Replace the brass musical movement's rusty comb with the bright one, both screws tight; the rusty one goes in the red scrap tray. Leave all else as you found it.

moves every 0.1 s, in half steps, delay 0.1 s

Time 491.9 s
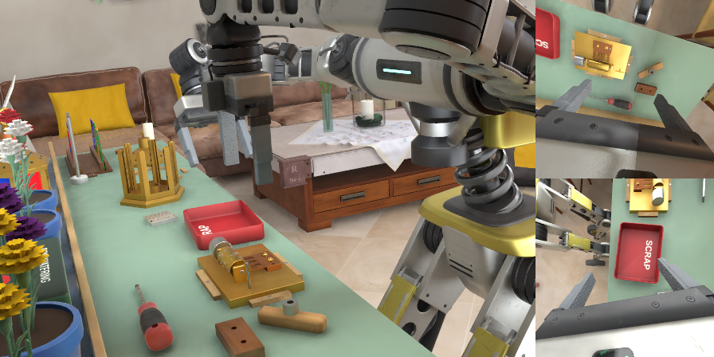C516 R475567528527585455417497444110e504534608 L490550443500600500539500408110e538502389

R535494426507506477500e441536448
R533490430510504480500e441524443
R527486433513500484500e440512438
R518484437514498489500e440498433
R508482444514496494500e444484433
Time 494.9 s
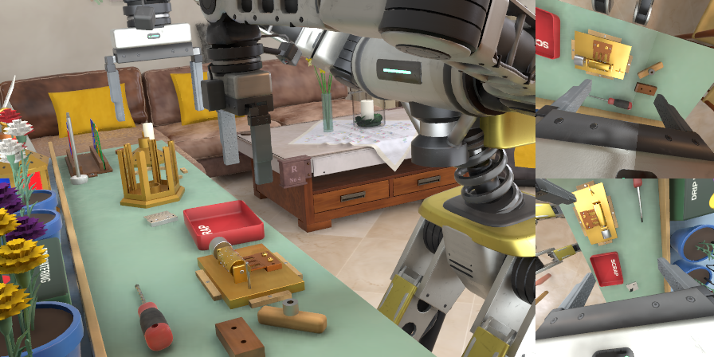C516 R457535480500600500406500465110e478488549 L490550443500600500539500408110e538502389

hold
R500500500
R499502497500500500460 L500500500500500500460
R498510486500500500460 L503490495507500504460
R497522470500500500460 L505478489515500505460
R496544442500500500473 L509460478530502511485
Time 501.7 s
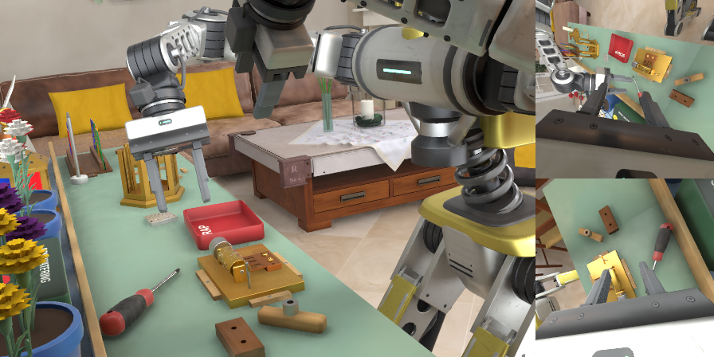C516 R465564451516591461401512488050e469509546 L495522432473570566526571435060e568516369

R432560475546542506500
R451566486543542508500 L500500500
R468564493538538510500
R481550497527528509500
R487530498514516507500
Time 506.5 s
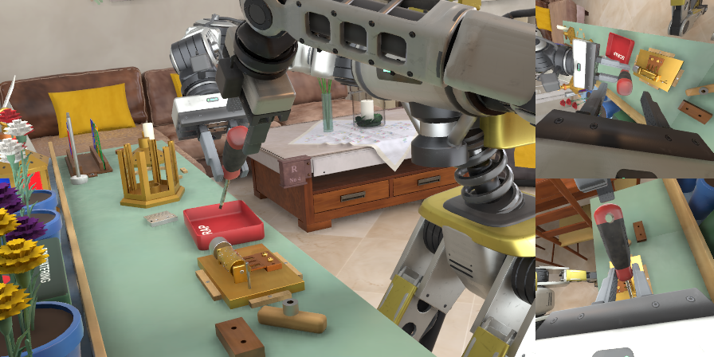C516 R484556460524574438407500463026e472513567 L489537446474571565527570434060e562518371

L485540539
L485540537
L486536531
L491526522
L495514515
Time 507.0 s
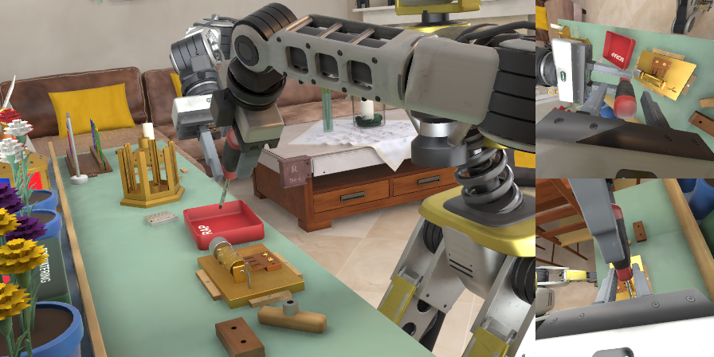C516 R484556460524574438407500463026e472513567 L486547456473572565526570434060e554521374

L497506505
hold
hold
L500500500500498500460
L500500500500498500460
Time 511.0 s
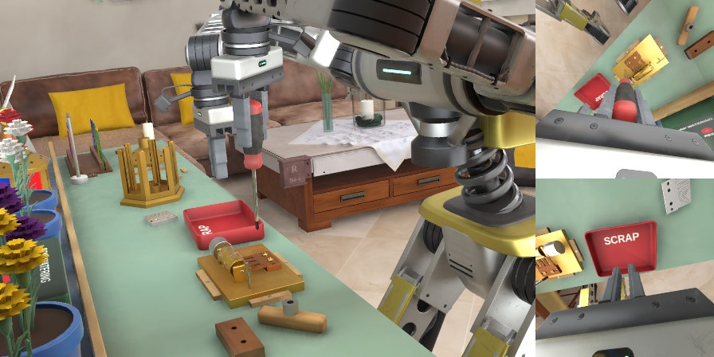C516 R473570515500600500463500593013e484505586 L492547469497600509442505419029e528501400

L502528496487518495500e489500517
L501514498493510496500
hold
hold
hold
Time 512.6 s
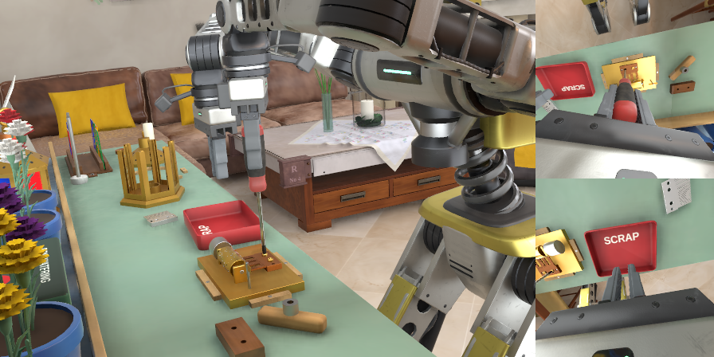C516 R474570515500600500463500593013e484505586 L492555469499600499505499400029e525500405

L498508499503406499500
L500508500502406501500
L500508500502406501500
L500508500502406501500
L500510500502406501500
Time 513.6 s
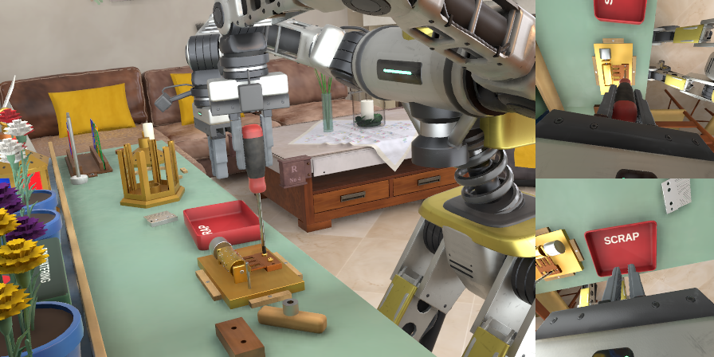C516 R474570515500600500463500593013e484505586 L492555468501600500597500523029e529491407

L500510500501406503500
L498510499502406501500
L498510499502406501500
L499510502499406502500
L499510502499406502500
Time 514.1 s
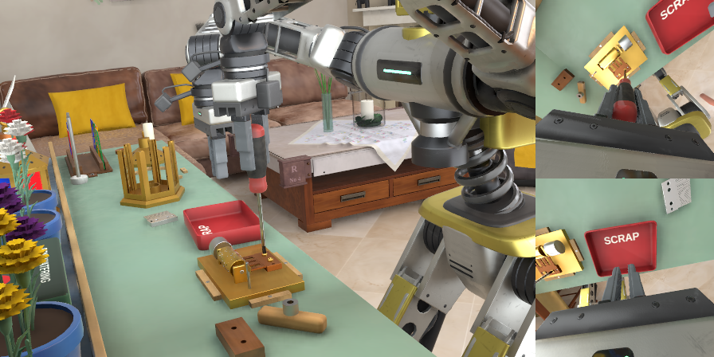C516 R474570515500600500463500593013e484505586 L492555468501600500545500589029e531486410

L499510497502406501500
L501510498501406503500
L500510500499406502500
L500510500499406502500
L498510499500406500500
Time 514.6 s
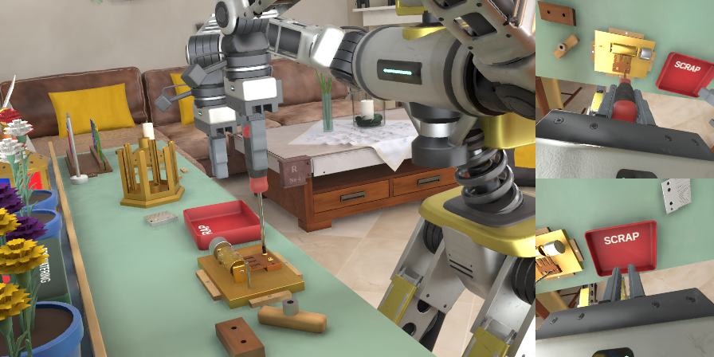C516 R474570515500600500463500593013e484505586 L492555468500600500461500592029e535479414

L498510499500406500500
L502510501499406502500
L502510501499406502500
L498510499500406500500
L497510501498406499500
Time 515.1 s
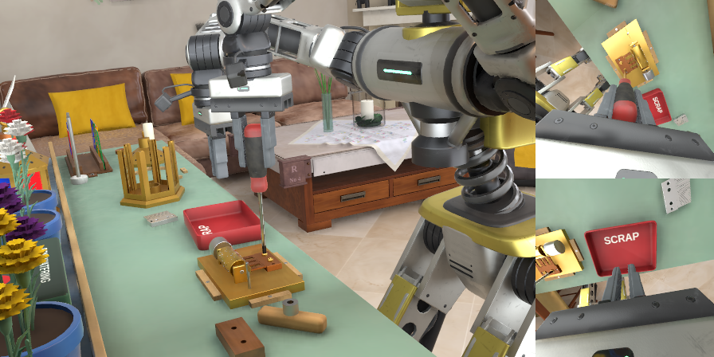C516 R474570515500600500463500593013e484505586 L493555468500600501404500529029e539472420

L497510501498420499500
L502510501499454502500
L503510499
hold
hold
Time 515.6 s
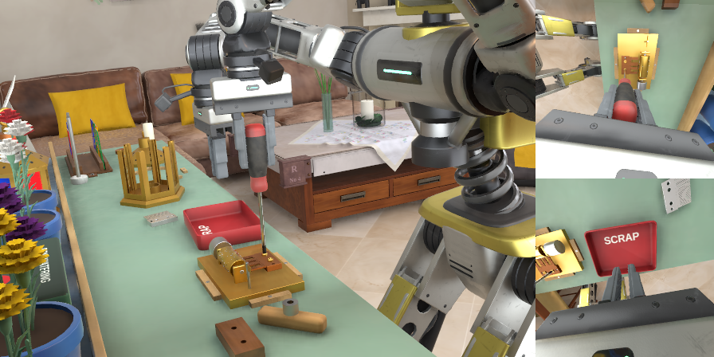C516 R474570515500600500463500593013e484505586 L493555469499600500401499484029e541468426

L498500499
hold
L501492498500508500500
L501486498500520500500
L500486500498546499500
L499490497500572500500
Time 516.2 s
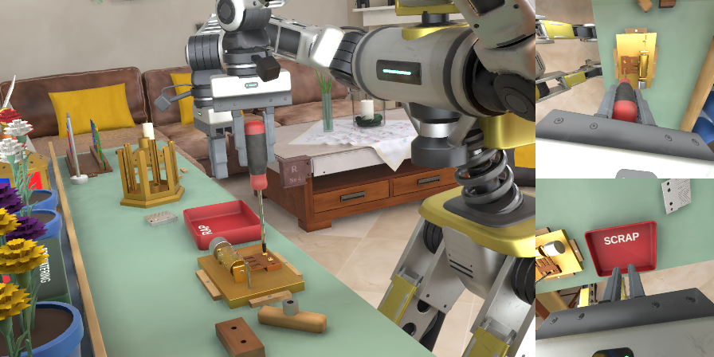C516 R473570515500600500463500593013e484505586 L493553468500600500400500491029e542468425

L500496496500590500500
L503500495500600500500
L502502496500602500500
L501500498500602500500
L501500498500604500500
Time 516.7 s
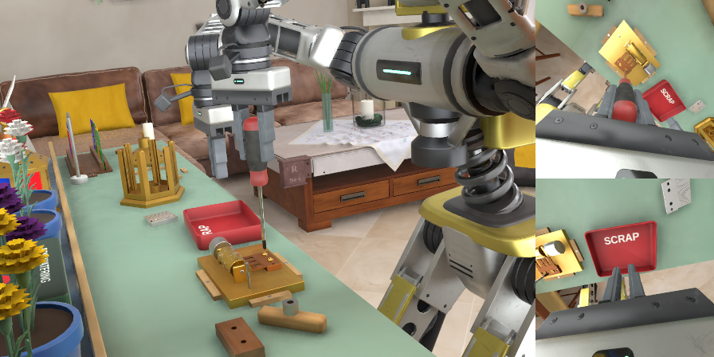C516 R473570515500600500463500593013e484505586 L493552467500600500420500560029e538475416

L502500496500604500500
L502502496500604500500e488528478
L502502496500604500500
L502500496500606500500
L502500496500608500500
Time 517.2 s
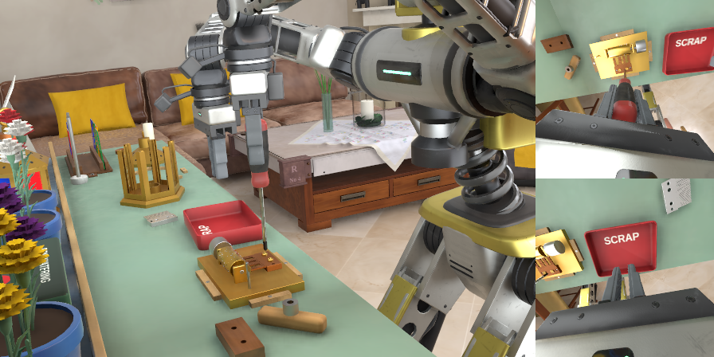C516 R473570515500600500463500593013e484506586 L493552467500600500505500600029e534483409

L502502496500608500500e488528483
L502502496500606500500
L502500496500604500500
L503500495500604500500
L503502495500604500500e494524490
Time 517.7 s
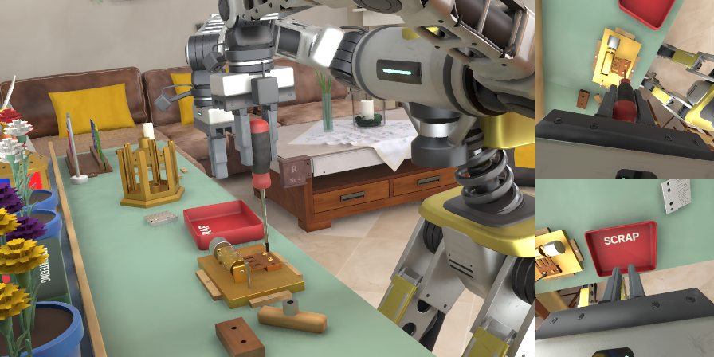C516 R473570515500600500463500593013e484505586 L494553466500600500587500550029e531492404

L502502496500604500500
L502500496500604500500
L499500497498604499500
L501500498498604499500e491522495
L502502496500604500500
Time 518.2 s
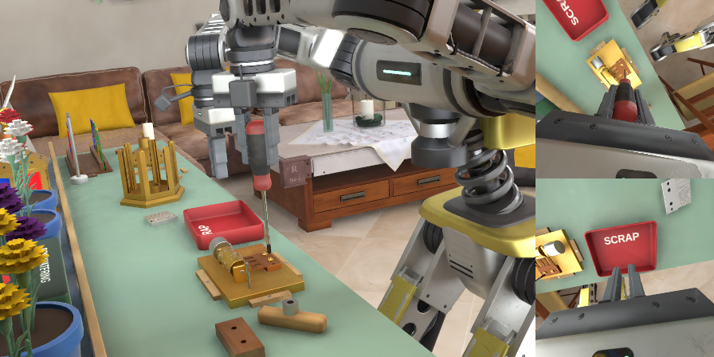C516 R473570515500600500463500593013e484505586 L494553464500600500590501456029e529499401

L502502496500606500500e497518492
L502502496500608500500
L502500496500604500500
L500500496500592500500
L501500498498568499500
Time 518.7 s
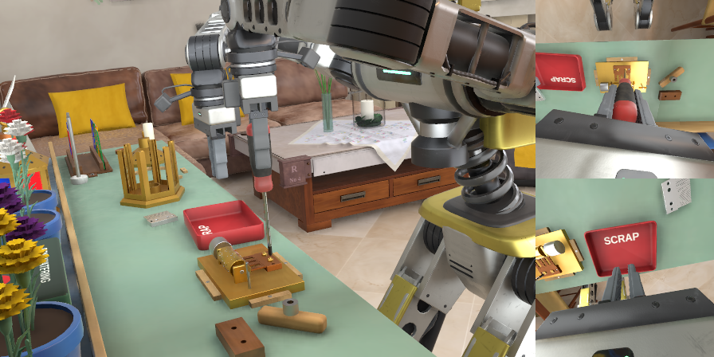C516 R473570515500600500463500593013e484505586 L494553463500600501503501400029e527505399

L501500498500544500500
L500500500500522500500
hold
hold
L500500500500500500500
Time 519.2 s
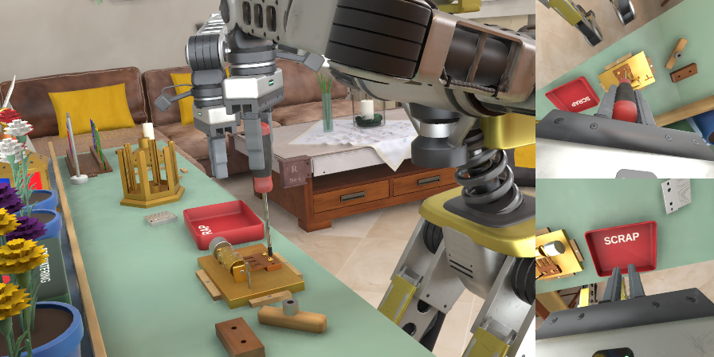C516 R473570515500600500463500593013e484505586 L495553463500600500467500406029e527507399

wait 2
L498502499
L498508499
L500514500
L500518500500494500500
L500518500500462500500
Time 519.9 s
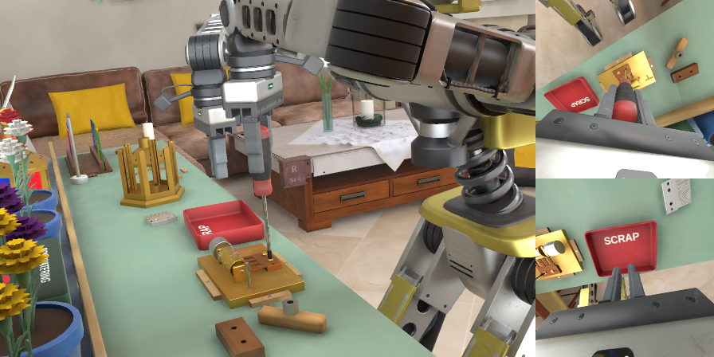C516 R473570515500600500463500593013e484505586 L494555463500600500467500406029e526508399

L500518500500426500500
L500516500500410500500
L500514500500408500500
L496510498501406498500
L496508498501406498500
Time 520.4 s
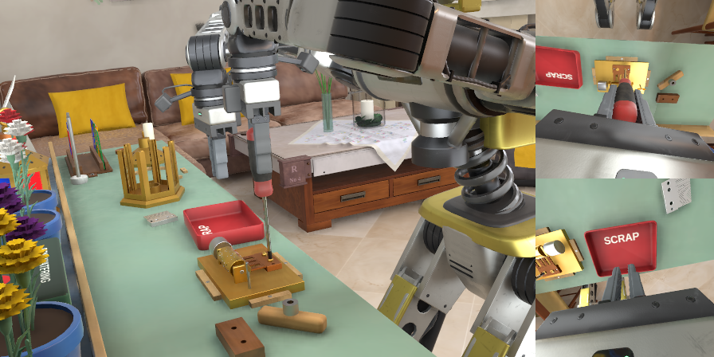C516 R474570515500600500463500593013e484505586 L494555463499600500527500404029e527506399

L498510499500406500500
L502510501499406502500
L501510498502406501500
L501510498502406501500
L498510499500406500500
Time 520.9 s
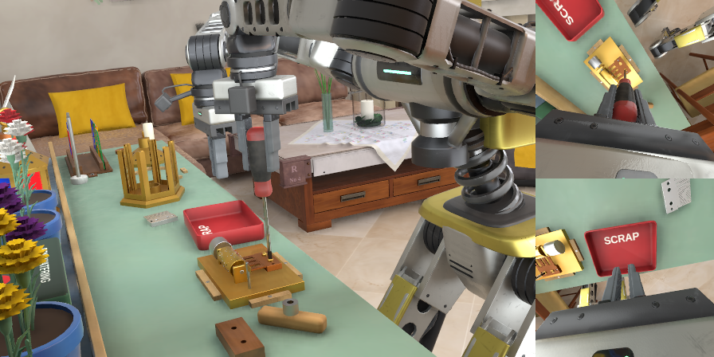C516 R474570515500600500463500593013e484505586 L494555463500600500591500459029e528502399

L500510500500406500500
L498510499500406500500
L501510498502406501500
L501510498502406501500
L498510499500406500500
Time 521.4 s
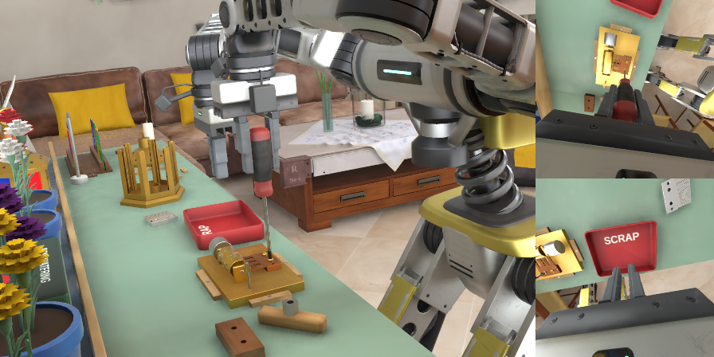C516 R474570515500600500463500593013e484505586 L494555463500600500593500536029e530498400

L500510500500406500500
L498510499500406500500
L502510501499408502500
L502510501499406502500
L498510499500406500500
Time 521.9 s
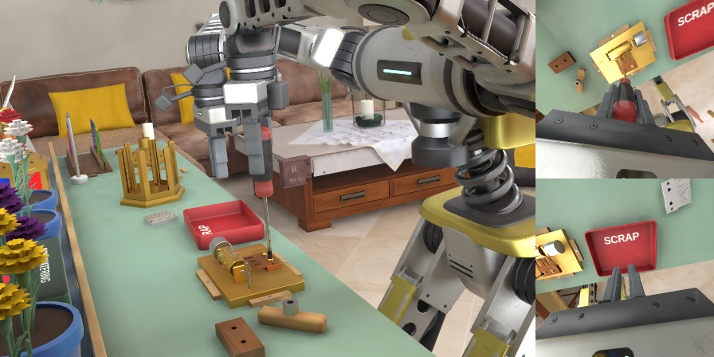C516 R474570515500600500463500593013e484505586 L495555462500600500525500597029e532493401

L498510499500406500500
L498510499500406500500
L502510501499406502500
L502510501499406502500
L498510499500406500500
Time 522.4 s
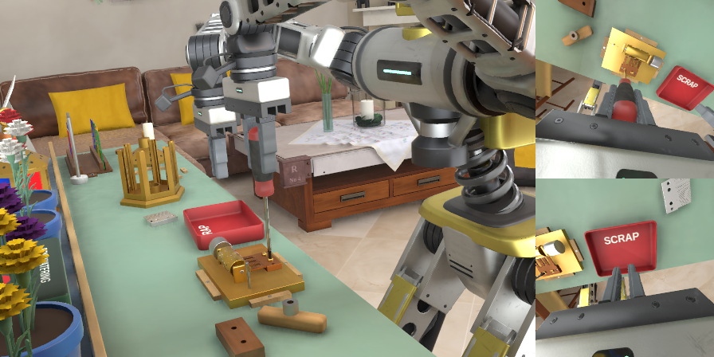C516 R474570515500600500463500593013e484505586 L495555463500600500442500581029e534487403

L498510499500406500500
L498510499500406500500
L501510503497408501500
L497510501498416499500
L499510497500448500500
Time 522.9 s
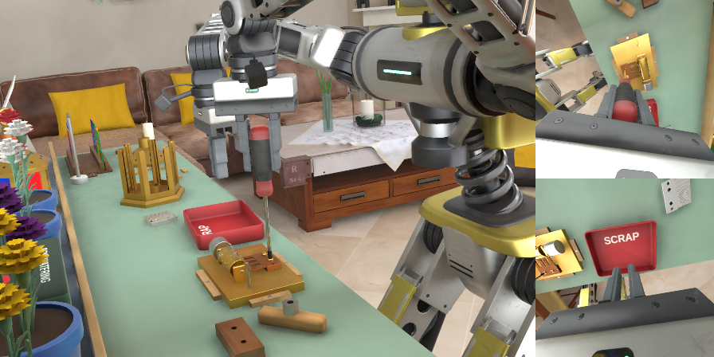C516 R474570515500600500463500593013e484505586 L495555463500600501401500517029e537481407

hold
L501510498
hold
hold
R498500499500506500500 L500504500
R498500499500512500500 L501498498
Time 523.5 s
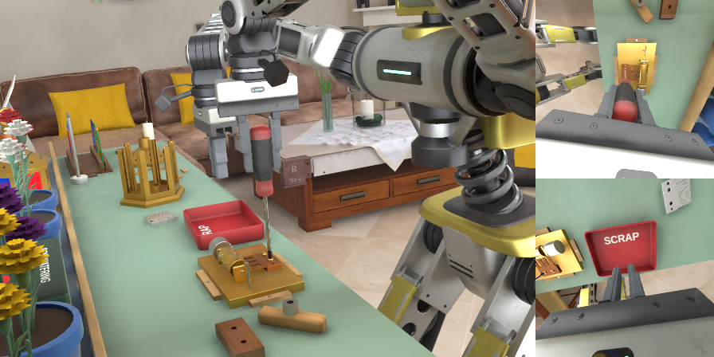C516 R474570515500600500463500593013e484505586 L495555463500600501401500486029e538479408

R500500500500520500500 L505480491
R502500501500528500500 L509460482
R502500501500534500500 L518444464502500501500
R502500496500534500500 L530442446507500504500
R507502481500534500500 L540456422519500507500
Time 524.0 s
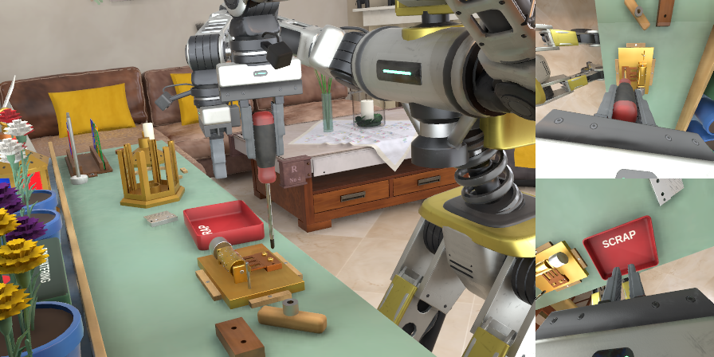C516 R473570516500600500484500599013e484505586 L497547459500600501401500486029e543477405

R515504463500534500500 L547472407529500510500
R524508436502534501500e471470434 L554486402534500513500
R534512414500534500500e465466406 L556492398537500515500
R539514401500536500500e466470391 L559494393539500515500
R542514396500536500500e472476383 L556494398537500515500
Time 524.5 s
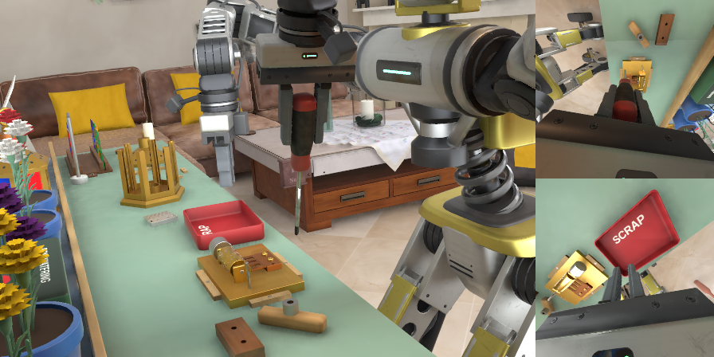C516 R479572502500600500516500599013e478500572 L510540434489596527401493485029e574491377

R544514396500536500500 L542494421529500510500
R539514401498534499500 L527494446520500505500
R535520410498534499500 L512496472510500503500
R530526423499534502500 L503498490
R520540452499534502500
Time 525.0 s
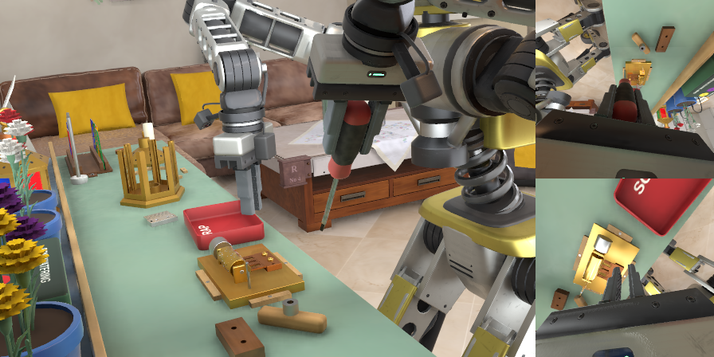C516 R489576475500600501547499588013e474496541 L520538416481585549402487483029e597512369

R509550478498530499500
R504542493498522499500 L502500501502498501500
R501526498497514501500
R500512500
R499504502500500500500 L500500500
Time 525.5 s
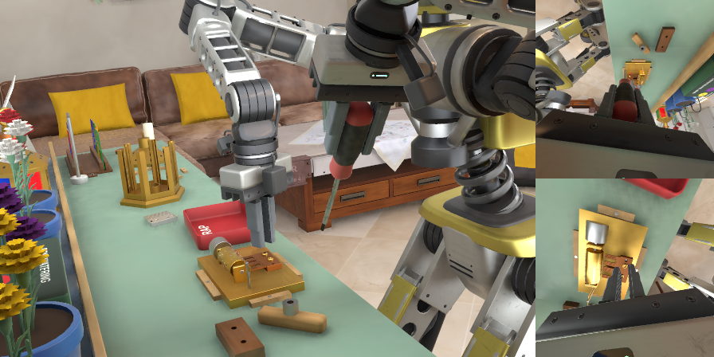C516 R492586468500600500566500575013e474500530 L520539416480585549402487482029e598513369

hold
R500500500
R500502500500502500500
R500508500500506500500
R500512500500510500500
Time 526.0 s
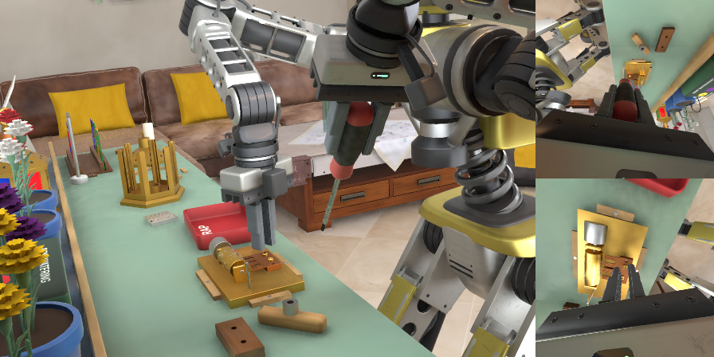C516 R492587468500600500567500574013e474500530 L520539416480585549402487482029e598513369

R500516500500516500500
R500514500500518500500
R500508500500516500500
R500504500500506500493
R500502500500484500500
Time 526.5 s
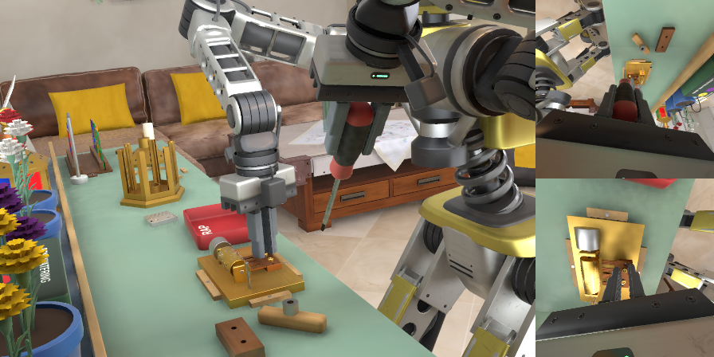C516 R492590468500600500576500565013e473501529 L520539416480585550402487482029e598513369

R500500500500458500500
R500500500500426500500e496506503
R500500500500402500500
R500500500500392500500
R500500500500390500500
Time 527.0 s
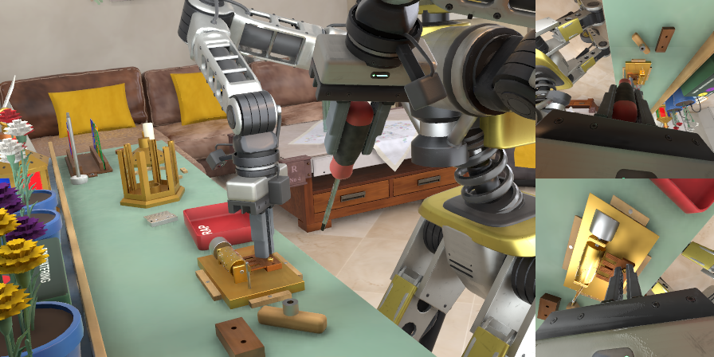C516 R492590468500600500536500593008e473503530 L520538416480585549402487482029e598513369

R500500500500388500500
R500500500500388500500
R500500500500390500500e498506504
R500500500500390500500
R500500500500390500500
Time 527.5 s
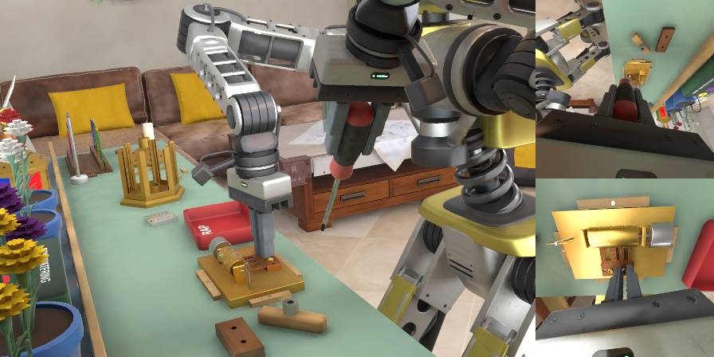C516 R492590468500600500438500578008e471507531 L520539416480585549402487482029e598513369

R500500500500390500500
R500500500500390500500
R500500500500390500500
R500500500500390500500e499504502
R501500498500388500500
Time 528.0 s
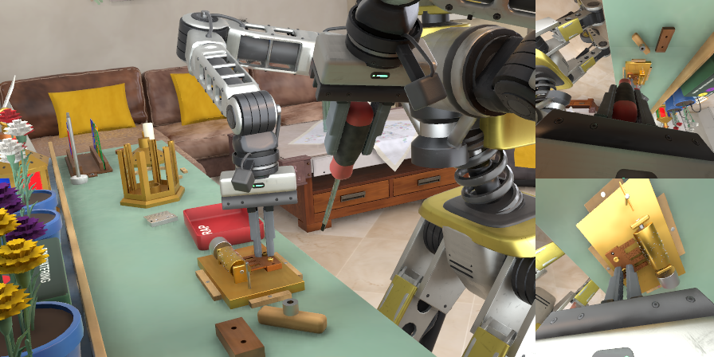C516 R492590468500600500401500487008e470510532 L520539416480585549402487482029e598513369

R501500498500388500500
R501500498501390498500
R500500500500390500500
R500500500500390500500e497504505
R500500500500390500500
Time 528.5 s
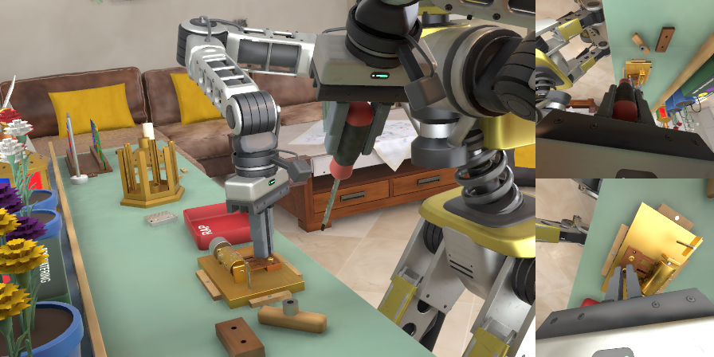C516 R492590468500600500461500408008e469513533 L520539416480585549402487482029e598513369

R500500500501390498500
R500500500501390498500
R500500500500390500500e499504502
R500500500500388500500
R500500500500388500500
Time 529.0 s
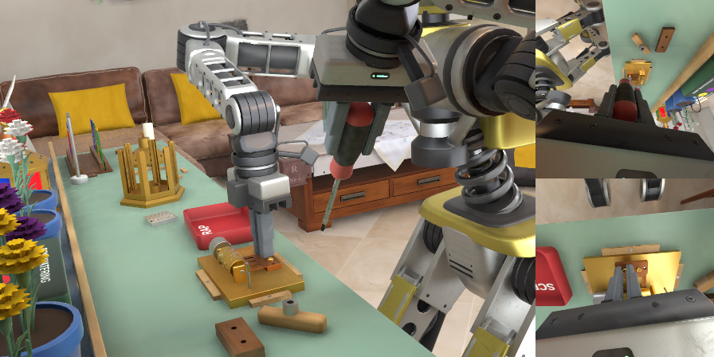C516 R492590468500600500559500419008e469515534 L520539416480585549402487482029e598513369

R500500500500390500500
R500500500500400500500e500500500
R500500500500440500500
R500500500500480500500
hold
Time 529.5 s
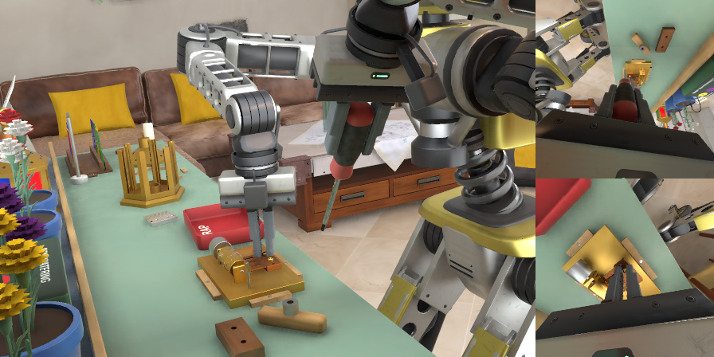C516 R492590468500600500600500492008e469516534 L520539416480585549402487482029e598513369

hold
R500500500500520500505
R500500500500544500500
R500500500500574500500
R500500500500600500500
